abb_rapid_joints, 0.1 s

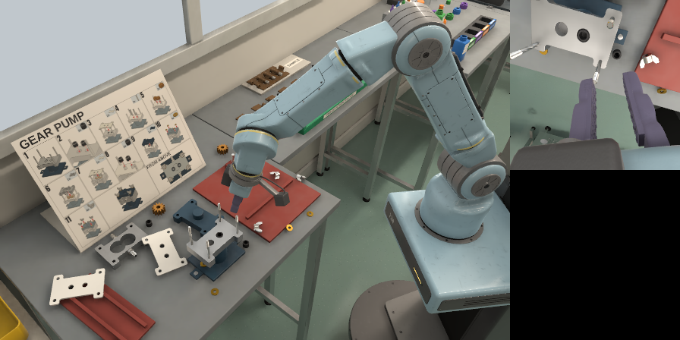R joints -5 29 -4 103 -8 40 12, 603 21 158, 24 0 -97, -37 -92 -10, 25. Torso joints 532. Base. Camera 641 688 884, -9 -73 -68, -99 12 0
MoveAbsJ [-5.0,28.9,-3.8,102.7,-7.5,40.1,12.0], vmax, fine, tool0;
g_MoveTo 24.6;
Set_torso [532.2];
Set_base [0.0,0.0,0.0];

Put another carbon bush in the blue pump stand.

MoveAbsJ [-1.6,27.3,0.1,105.8,-6.8,35.6,4.7], vmax, fine, tool0;
Set_base [-0.1,0.0,0.0];
